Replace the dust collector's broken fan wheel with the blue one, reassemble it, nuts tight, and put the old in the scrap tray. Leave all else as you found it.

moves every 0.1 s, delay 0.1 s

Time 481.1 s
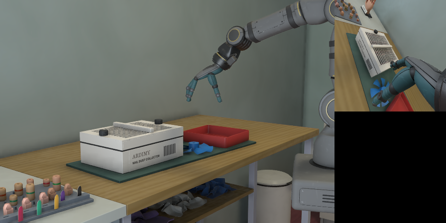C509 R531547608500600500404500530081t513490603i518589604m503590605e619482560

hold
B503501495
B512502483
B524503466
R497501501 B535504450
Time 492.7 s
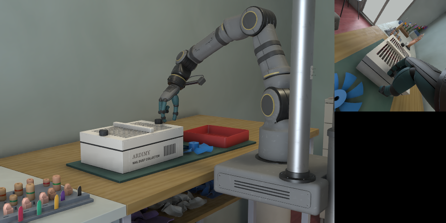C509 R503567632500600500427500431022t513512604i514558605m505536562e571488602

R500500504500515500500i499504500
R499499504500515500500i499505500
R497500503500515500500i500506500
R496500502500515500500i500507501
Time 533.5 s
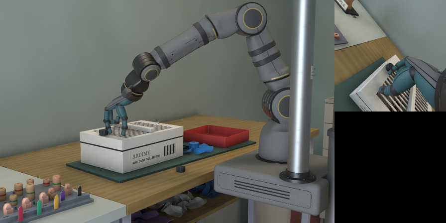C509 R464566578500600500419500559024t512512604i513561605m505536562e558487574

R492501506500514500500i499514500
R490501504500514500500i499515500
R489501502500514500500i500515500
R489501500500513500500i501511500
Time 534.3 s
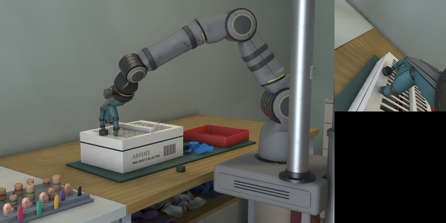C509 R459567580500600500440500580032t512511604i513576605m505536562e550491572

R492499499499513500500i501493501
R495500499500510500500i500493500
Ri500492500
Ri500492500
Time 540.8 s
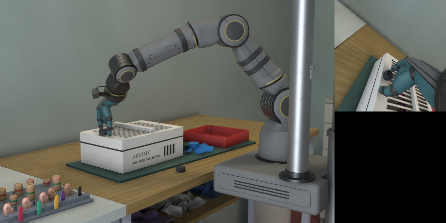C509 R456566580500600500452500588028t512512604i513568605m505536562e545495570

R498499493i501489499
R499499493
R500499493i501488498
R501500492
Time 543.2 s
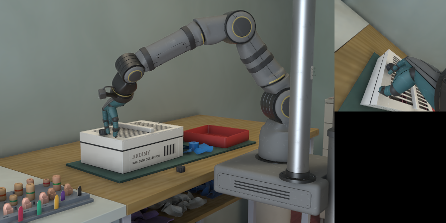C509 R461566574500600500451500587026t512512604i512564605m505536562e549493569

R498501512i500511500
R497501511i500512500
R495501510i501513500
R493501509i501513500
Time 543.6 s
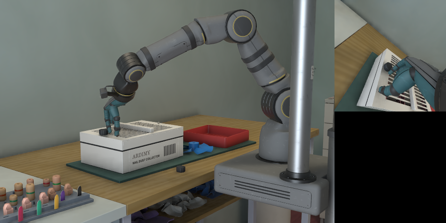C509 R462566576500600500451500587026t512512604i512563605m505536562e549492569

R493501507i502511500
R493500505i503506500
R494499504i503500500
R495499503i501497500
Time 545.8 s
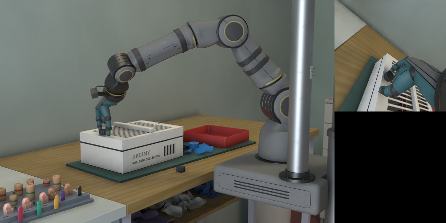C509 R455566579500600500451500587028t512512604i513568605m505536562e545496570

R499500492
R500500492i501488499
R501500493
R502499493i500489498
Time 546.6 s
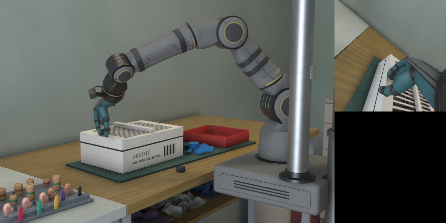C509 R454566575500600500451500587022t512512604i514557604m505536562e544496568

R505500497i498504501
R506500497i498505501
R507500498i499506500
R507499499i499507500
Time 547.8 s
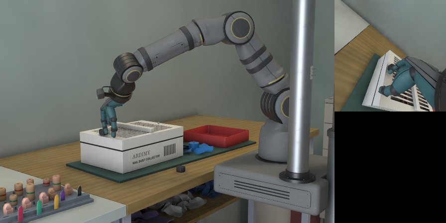C509 R460566573500600500451500587026t512512604i513564605m505536562e548494568

R503500511i498509500
R501501511
R501501512i499510500
R504501512
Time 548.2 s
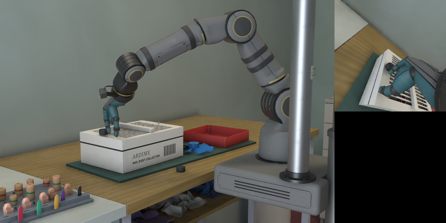C509 R461566575500600500451500587026t512512604i511564605m505536562e549493569

R507501513i500512500
R503501516i501511500
R497500518i501503500
R490499518i501494500
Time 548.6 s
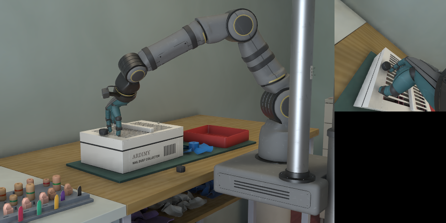C509 R463566578500600500451500587031t512512604i512574605m505536562e550492570

R483499516i501493500
R478499510
R477500504i500497500
R482500501
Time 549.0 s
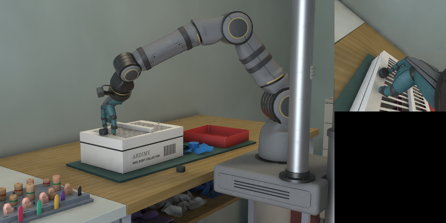C509 R458566583500600500451500587028t512511604i513568605m505536562e548493571

hold
hold
hold
hold
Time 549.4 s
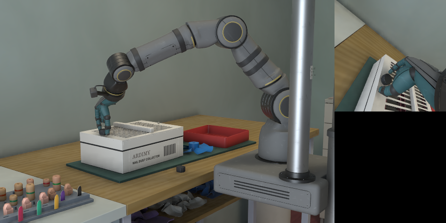C509 R454566582500600500451500587027t512511604i512566605m505536562e544496571

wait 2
Rt500505500i500495500
R501500501
Ri500495500
Rt500504500i500495500
R500500501t500504500
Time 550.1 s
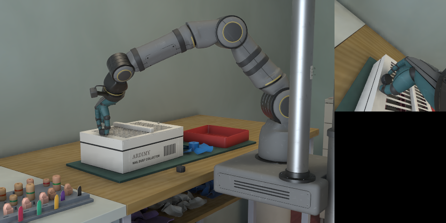C509 R454566582500600500451500587021t512516605i513562605m505536562e544496571

Rt500504500i500496500
Rt500504500i500496500
Rt500504500i500496500
Rt500505500i500495500
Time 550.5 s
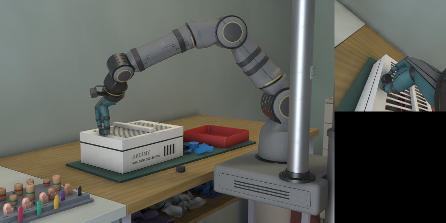C509 R454566582500600500451500587015t513520605i513558605m505536562e544496571

R501500501500499500500t500505500i500501500
R501499501500491500500t501504499i501495499
R501498501500480500500t501509497i502490497m500500498
R500497501500467500500t501513496i502485496m500500497
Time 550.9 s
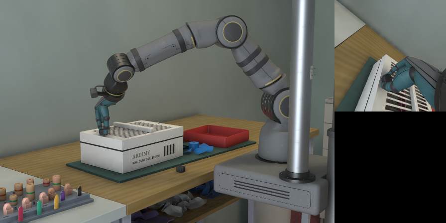C509 R454566582500600500450500586012t513522605i513557606m505536562e544496571

R500497501500457500500
R500497501500448500500m500500497
R501498500499442500500
R501498500499439500500m500500497
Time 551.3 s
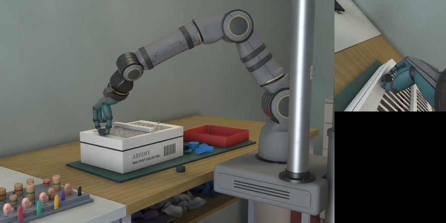C509 R454566582501600500421501561011t513523604i513555605m505536559e550492575

R501498501500437501500e508502552
R500498501500437501500
R500497501500436501500m500500498
R500496501499436501500
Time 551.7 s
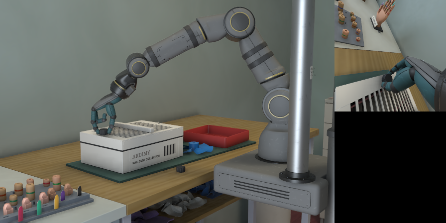C509 R454567582502600501400502502010t513523604i513556605m505536556e553491588

R500496502498435502500
R500496502497435502500m500501498
R500497502498436501500
R500497502498436501500
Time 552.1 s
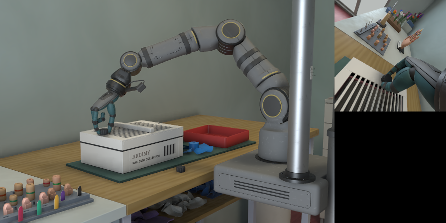C509 R454566582501600501420502440011t513522604i513555605m505537554e549501607

R500498501499439500500
R500498501499454500500
R501499501
Rt498514496
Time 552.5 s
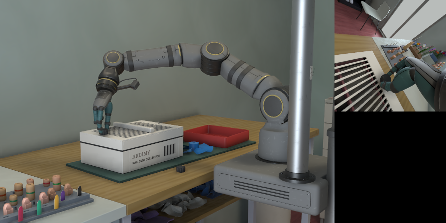C509 R454566582500600500470500404011t515522605i513555605m505537553e537517610

hold
hold
hold
hold
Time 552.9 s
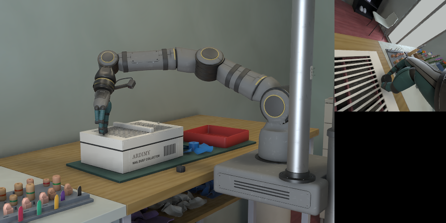C509 R454565583500600500481500402011t512522604i513555605m505537553e534520609

R500496501
R500490501
R500482500
R500475498
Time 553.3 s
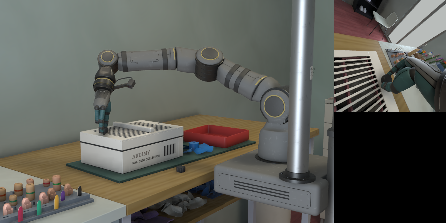C509 R454565583500600500481500402011t512522604i513555605m505537553e534520608

R497474493500502500500
R494480485500505500500
R488495474500509500500
R484511465500512500500
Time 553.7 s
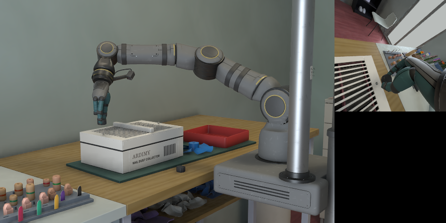C509 R453558581500600500479500402011t512522604i513555605m505537553e533518606

R481528458500514500500
R480540456500515501500
R481550459500514501500
R483557464500512501500t503514496
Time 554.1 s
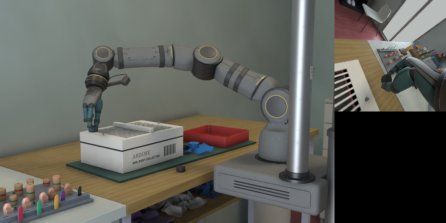C509 R448564570501600500466501406011t512522604i513555605m505537553e531519602

R488561474500509501500
R493560484
R497552492
R499541498
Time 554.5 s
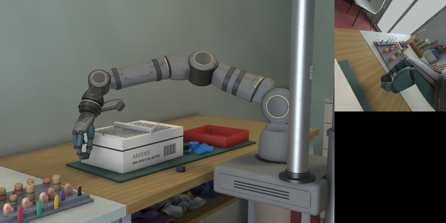C509 R443581560500600500457500410011t513522604i513555605m505537553e528523600

R500529500500501500500
R501520500
R501512500
hold
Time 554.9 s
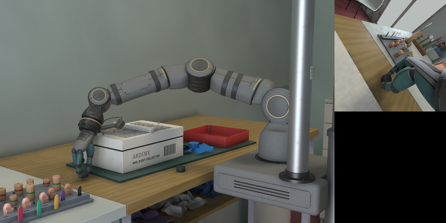C509 R443592559500600500455500410011t513522604i513555605m505537553e526528600

hold
hold
Rt500510497i501491497
R500500501500501500500t500503499i500497499
Rt500499500i500501500
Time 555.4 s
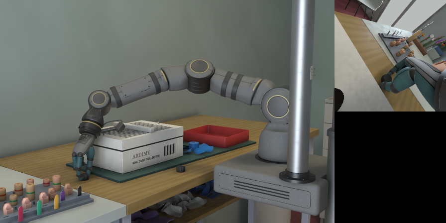C509 R443594559500600500455500411011t513522604i513555605m505537553e526529600

R500500501500500500500t500499500i500501500
Rt500498500i500502500
R501498501t500498500i500502500
R501493501t500495500i500506500m500500501
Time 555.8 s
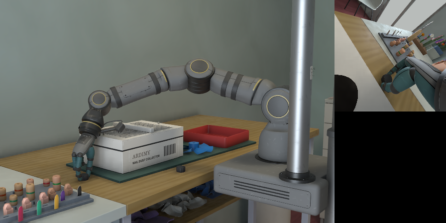C509 R443594559500600500455501411014t513520604i513557605m505537553e526529600

R501488501t500495500i500507500m500499505
R501484501i500505500m500498506
R500485501m500499506
R500489500m500500505
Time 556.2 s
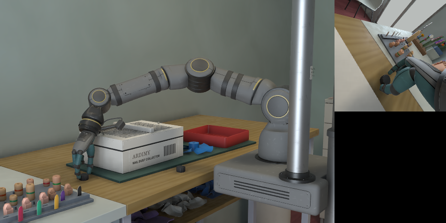C509 R443592559500600500455501411022t513516604i513563605m505536557e527527600

hold
Rm500501502
R501498501
R501499501
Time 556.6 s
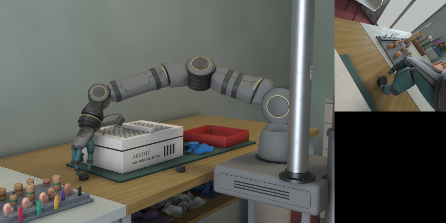C509 R443589559500600500455501411023t513515604i513564605m505536562e527526600

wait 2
Rt500497501i500504501m500500504
Rt500490501i502512501m499503518
Rt500481500i504520500m498521536
Rt500479498i505520498m498541537
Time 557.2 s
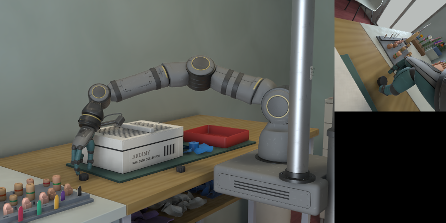C509 R443589559500600500455501411028t513511605i513569606m505536568e527526600

Rt500484498m499549524
Rm500532507
Rm500518500
Ri500501500
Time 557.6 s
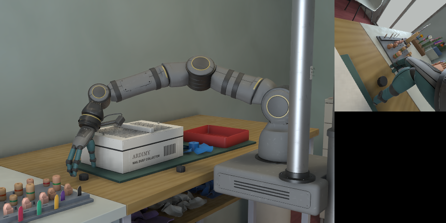C509 R443589559500600500455501411081t513490604i518588604m503583606e527526600

hold
R501498501t500502501i500493501m500496500
R501492501t500508501i500487501m500489500
R501483501t500511501i500487500m500487500
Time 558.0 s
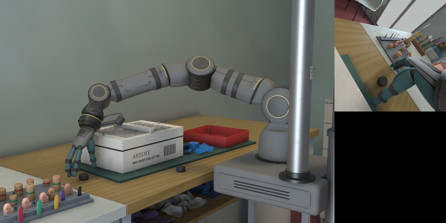C509 R443589559500600500455501411081t513490603i518587605m503589605e527526600

R501468501t500511501i500489500m500487500
R502455503t500509500i500495500m500489500
R505443507499501500500t500506499i500494500m500495500e510479502
R509436513499502500500t500504498m500496500e515475506
